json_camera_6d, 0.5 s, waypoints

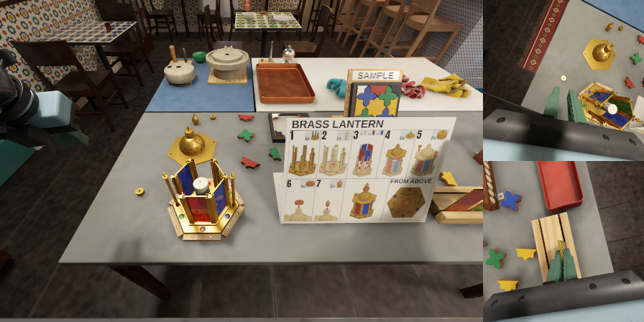R 685 82 515, 40 62 68, -1 74 -67, 3. L -335 -41 406, -7 31 95, 98 -15 12, 16. Base. Head 0 47. Camera 556, 0 -68 -73
{"right": {"position": [0.685, 0.082, 0.515], "rotation": [0.918, -0.263, -0.296, -0.005, 0.739, -0.674], "gripper": 0.003}, "left": {"position": [-0.335, -0.041, 0.406], "rotation": [-0.182, -0.940, 0.290, 0.981, -0.151, 0.124], "gripper": 0.016}, "base": [0.000, 0.000, 0.000], "head": [-0.001, 0.822]}

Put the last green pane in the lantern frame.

{"right": {"position": [0.674, -0.041, 0.384], "rotation": [0.903, -0.397, -0.166, 0.195, 0.721, -0.665], "gripper": 0.000}, "left": {"position": [-0.335, -0.041, 0.406], "rotation": [-0.182, -0.940, 0.290, 0.981, -0.151, 0.124], "gripper": 0.016}, "base": [0.000, 0.000, 0.000], "head": [-0.001, 0.821]}
